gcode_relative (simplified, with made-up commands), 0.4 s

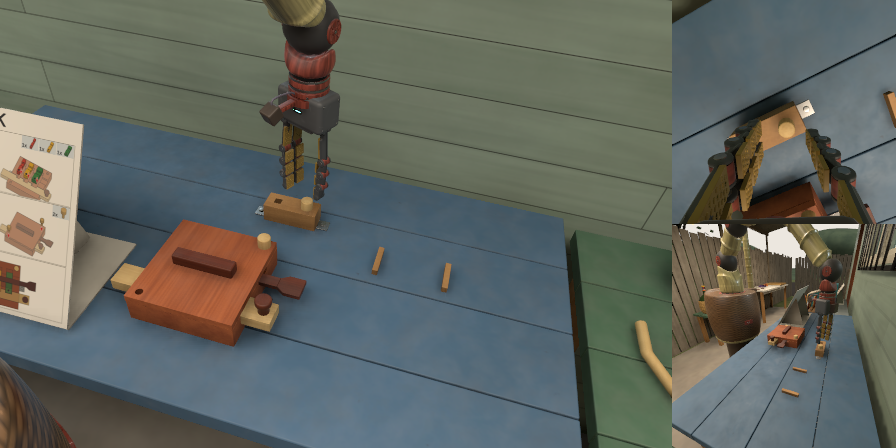R 719 90 895, 0 0 -100, 0 -100 0, 48. Camera 160 -389 1450, 61 44 -66, 63 -77 7

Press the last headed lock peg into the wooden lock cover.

G91 G1 X0.7 Y-0.7 Z-3.3 A0.2 B0.1 C-0.1 S47.8
